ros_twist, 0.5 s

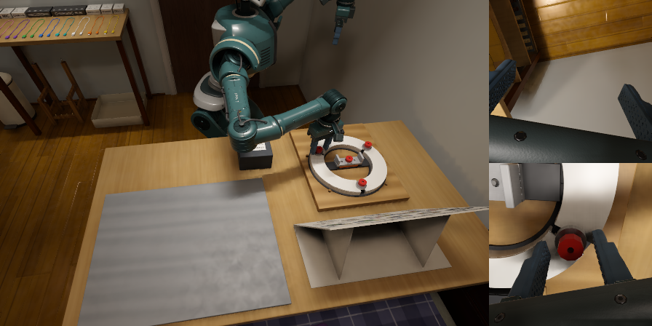R 408 -337 68, 1 0 -100, -77 -64 0, 46. L 389 150 265, 0 0 -100, 0 100 0, 110. Base. Camera 321 -1083 792, -16 63 -76, 96 27 1

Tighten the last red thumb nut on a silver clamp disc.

right_twist: {linear: {x: -0.005, y: 0.001, z: 0.055}, angular: {x: 0.00, y: 0.00, z: 0.00}}
right_gripper: {position: 0.046}
left_twist: {linear: {x: 0.000, y: 0.000, z: 0.000}, angular: {x: 0.00, y: 0.00, z: 0.00}}
left_gripper: {position: 0.110}
cmd_vel: {linear: {x: 0.000, y: 0.000}, angular: {z: 0.000}}
